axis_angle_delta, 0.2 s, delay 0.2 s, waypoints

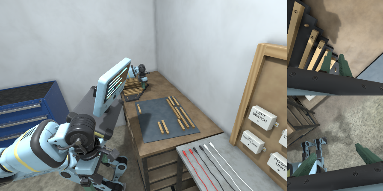R 272 -418 284, 0 0 -100, 0 -100 0, 110. L 324 660 72, 0 0 -100, 57 -82 -1, 21. Base. Camera 486 -699 759, -11 86 -50, 99 8 -8

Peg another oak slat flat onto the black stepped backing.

left position: 5.7 -8.6 0.0; rotation: -0.01 -0.02 1.00 12.1
base: 0.0 0.0 0.0
